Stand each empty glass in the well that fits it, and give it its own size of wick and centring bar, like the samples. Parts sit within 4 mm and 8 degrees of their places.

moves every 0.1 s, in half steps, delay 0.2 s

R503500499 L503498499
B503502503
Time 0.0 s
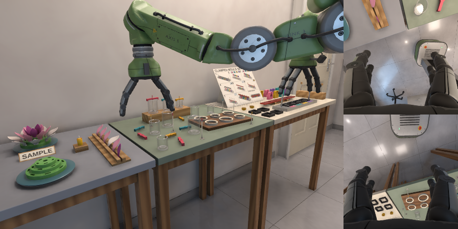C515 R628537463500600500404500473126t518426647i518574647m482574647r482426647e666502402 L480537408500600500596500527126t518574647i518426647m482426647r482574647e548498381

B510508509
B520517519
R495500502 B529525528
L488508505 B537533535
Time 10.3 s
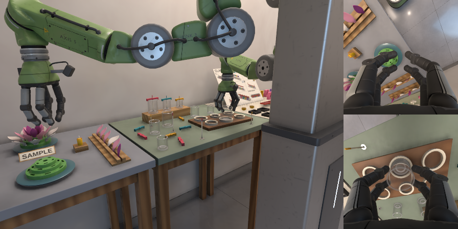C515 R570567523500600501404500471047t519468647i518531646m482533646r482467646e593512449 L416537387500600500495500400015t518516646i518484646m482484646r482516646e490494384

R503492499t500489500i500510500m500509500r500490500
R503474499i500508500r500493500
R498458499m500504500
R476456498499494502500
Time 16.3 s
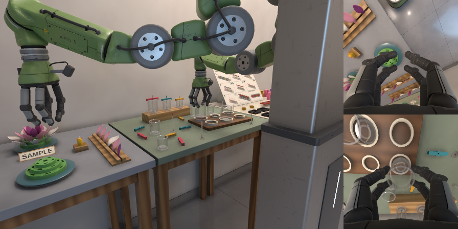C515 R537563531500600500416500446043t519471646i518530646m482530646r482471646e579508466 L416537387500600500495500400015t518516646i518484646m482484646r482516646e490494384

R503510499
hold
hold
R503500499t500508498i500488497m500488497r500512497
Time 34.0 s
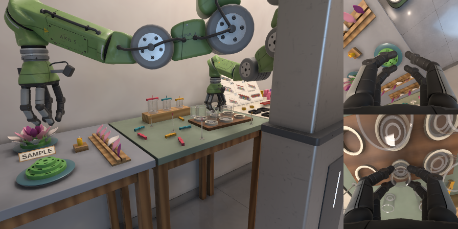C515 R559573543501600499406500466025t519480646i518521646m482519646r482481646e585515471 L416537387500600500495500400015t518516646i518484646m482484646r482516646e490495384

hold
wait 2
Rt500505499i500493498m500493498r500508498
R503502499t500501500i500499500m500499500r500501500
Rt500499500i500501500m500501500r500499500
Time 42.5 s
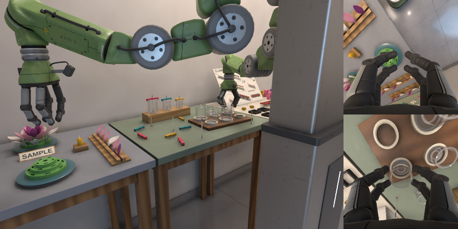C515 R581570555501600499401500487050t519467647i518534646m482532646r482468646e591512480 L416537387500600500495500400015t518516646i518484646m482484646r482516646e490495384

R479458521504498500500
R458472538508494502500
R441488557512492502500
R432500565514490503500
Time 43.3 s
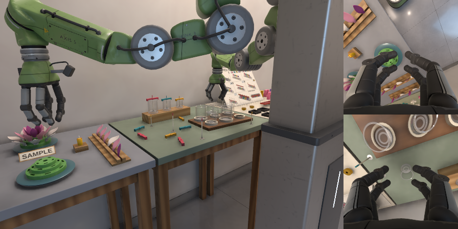C515 R564562573498600510402501478051t519467647i518534646m482533646r482467646e585505490 L416537387500600500495500400015t518516646i518484646m482484646r482516646e490495384

R489530512
R499520502503498502500
hold
R502502497502500501500
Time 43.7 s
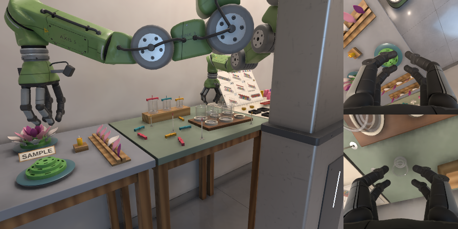C515 R559569578496599514403500475051t519467647i518534646m482533646r482467646e582505494 L416537387500600500495500400015t518516646i518484646m482484646r482516646e490495384

R501500498
hold
hold
hold
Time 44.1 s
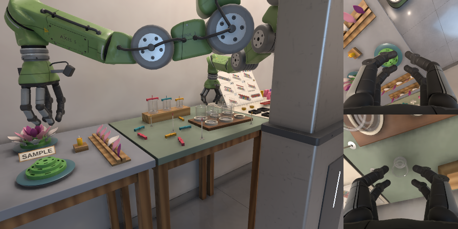C515 R559569578496599515403500474051t519467647i518534646m482533646r482467646e582505494 L416537387500600500495500400015t518516646i518484646m482484646r482516646e490495383

hold
R503518499t500505500i500495500m500496500r500505500
R504538500
R505544498t500505500i500495500m500496500r500505500
R503534499t500505500i500495500m500496500r500505500
R501518498t500505500i500495500m500496500r500505500
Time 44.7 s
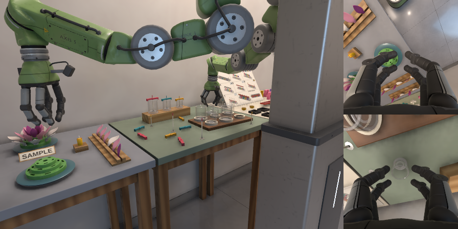C515 R559572578496599515403500474046t519469647i518532646m482532646r482469646e582506494 L416537387500600500495500400015t518516646i518484646m482484646r482516646e490495384

Rt500505500i500495500m500496500r500505500
Rt500505500i500495500m500496500r500505500
Rt500505500i500495500m500496500r500505500
Rt500502500i500495500m500496500r500505500
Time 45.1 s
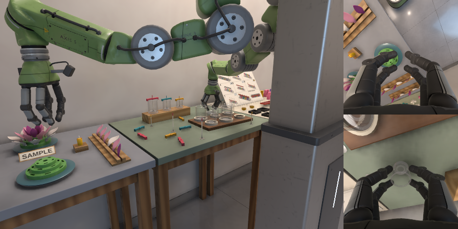C515 R559578578496599515403500474032t519477647i518525646m482526646r482476646e582506495 L416537387500600500495500400015t518516646i518484646m482484646r482516646e490495384

Rt500499500i500501500m500496500r500505500
Rt500504499i500495499m500497499r500504499
Rt500509497i500489496m500491497r500509496
Rt500510497i500487496m500488497r500512496
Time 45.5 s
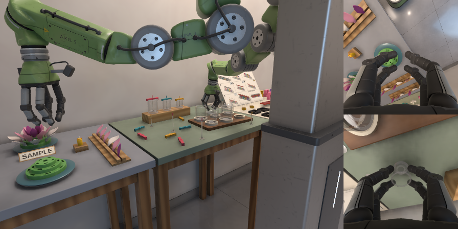C515 R559578578496599515403500474029t519478647i518523647m482523647r482480647e582506494 L416537387500600500495500400015t518516646i518484646m482484646r482516646e490495384

Rm500489497r500511496
hold
Ri500488496
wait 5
R502474497500498500500
R504446493
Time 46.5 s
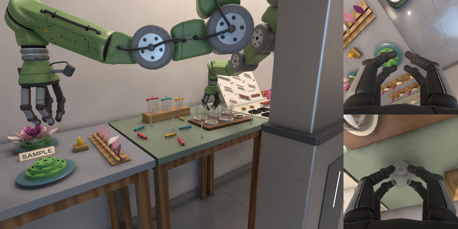C515 R559578578496599515403500474025t519481646i518522646m482522646r482481646e582506494 L416537387500600500495500400015t518516646i518484646m482484646r482516646e490495383

R510424485500494500500i500487496m500488496r500511496
R518414476500492500500t499510496i500485495m500487495r500513495
R529418464498492499500t499511496i500484495m500485495r500514495
R538432452498492499500i500483494m500485495r500515495
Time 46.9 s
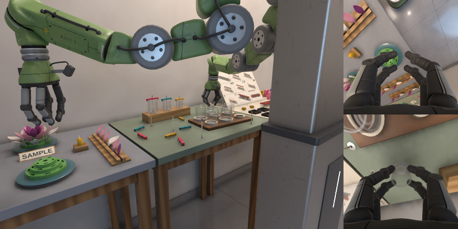C515 R560569577495599515404500472025t519481646i518522646m482522646r482481646e583506492 L416537387500600500495500400015t518516646i518484646m482484646r482516646e490495384

R548450438498492499500
R559464427497492501500
R563480420497492501500
R566492418498490499500
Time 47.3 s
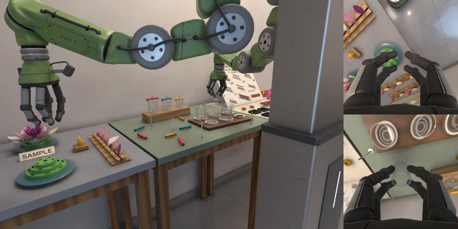C515 R567554567495599515406500467025t519481646i518521646m482521646r482481646e587508484 L416537387500600500495500400015t518516646i518484646m482484646r482516646e490495384

R566504418498490499500
R563512419498490499500
R557526426497492498500
R548538438497492498500
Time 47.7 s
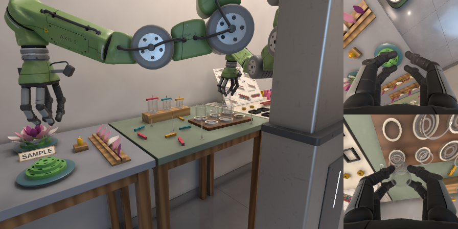C515 R580552551493599515408500461025t519481646i518521646m482521646r482481646e593513468 L416537387500600500495500400015t518516646i518484646m482484646r482516646e490495384

R537552454498494499500
R527560467498494499500
R515554481
R508542490t500509497i500486495m500487496r500512496
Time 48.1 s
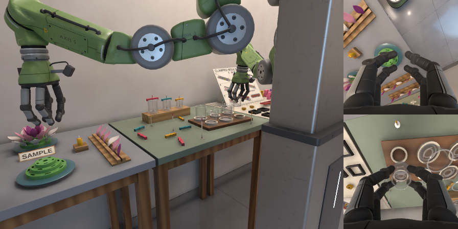C515 R589558538493599513410500456025t519481646i518521646m482521646r482481646e596517455 L416537387500600500495500400015t518516646i518484646m482484646r482516646e490495384

R504522497500498500500t500508497i500488496m500489497r500510497
Rm500490497
R501498498r500510497
hold
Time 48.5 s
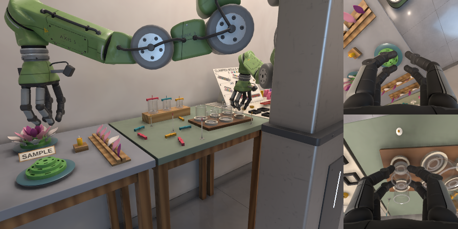C515 R592569535493599512411500453025t519481646i518521646m482521646r482481646e597520451 L416537387500600500495500400015t518516646i518484646m482484646r482516646e490495384

hold
hold
R503510499
R504520500
R504524500
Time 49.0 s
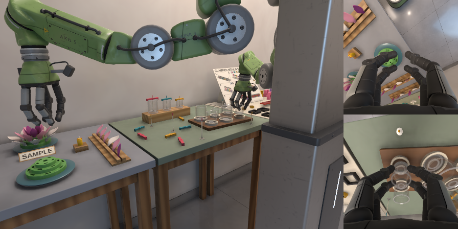C515 R592569535493599512412500453025t519481646i518521646m482522646r482481646e597520451 L416537387500600500495500400015t518516646i518484646m482484646r482516646e490495384

R503522499
R501514498500502500500
hold
hold
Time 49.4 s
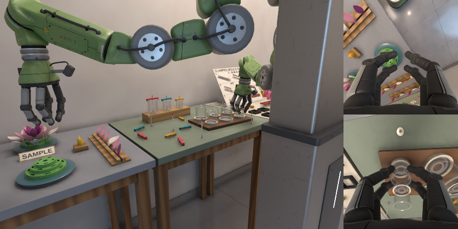C515 R592574535493599512412500453025t519481646i518521646m482522646r482481646e597521451 L416537387500600500495500400015t518516646i518484646m482484646r482516646e490495384

Rt499506498i500491498m500492498r500508498
R503500499t500502499i500497499m500497499r500503499
Rt500499500i500501500m500501500r500499500
Rt500499500i500501500m500501500r500499500
R501500498t500498500i500501500m500501500r500498500
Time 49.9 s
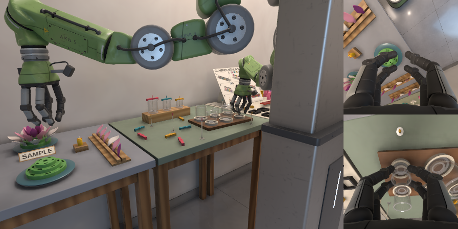C515 R592574535493599512411500454027t519480646i518522647m482522646r482480646e597522451 L416537387500600500495500400015t518516646i518484646m482484646r482516646e490495384

Rt500498500i500502500m500502500r500498500
Rt500495500i500504500m500505500r500494500
R501494498i500504500
R501474498i500502500m500502500
R502458497t499499500
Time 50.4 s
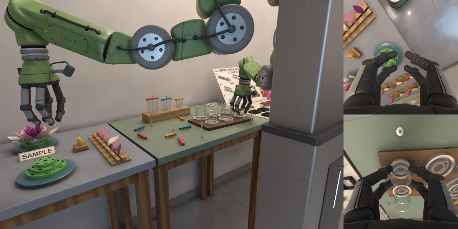C515 R592574535493599512411500454035t519475647i518526647m482527646r482475647e597522451 L416537387500600500495500400015t518516646i518484646m482484646r482516646e490495384

R509456484497500498500m500499500
R519462465491500495500
R527474447486502492500
R531488435484502491500
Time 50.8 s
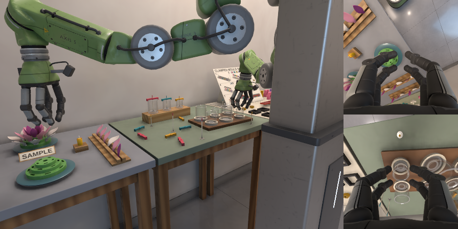C515 R593566533494599511411500454038t518473647i518527647m482527646r482473647e597520451 L416537387500600500495500400015t518516646i518484646m482484646r482516646e490495384

R527502447486502492500
R518512467491502495500
R509512484
hold
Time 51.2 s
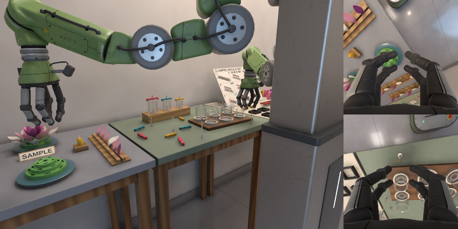C515 R598564522499600502411500455038t518473647i518527647m482527646r482473647e597517445 L416537387500600500495500400015t518516646i518484646m482484646r482516646e490495384

R503500499
hold
hold
hold
hold
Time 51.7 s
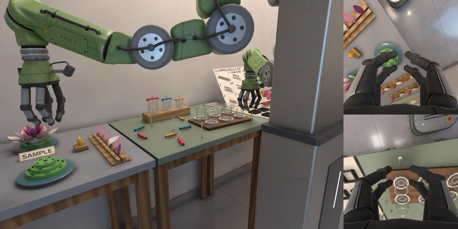C515 R599566520500600501410501455038t518473647i518527647m482527646r482473647e597517444 L416537387500600500495500400015t518516646i518484646m482484646r482516646e490495384

R503514499497500501500t500506500i500494500m500495500r500506500
R504528500t500511500i500489500m500490500r500511500
R504532500t500503499i500495499m500496499r500504499
R504526497t500506498i500489497m500490497r500510497
Rt500503500i500496500m500497500r500504500
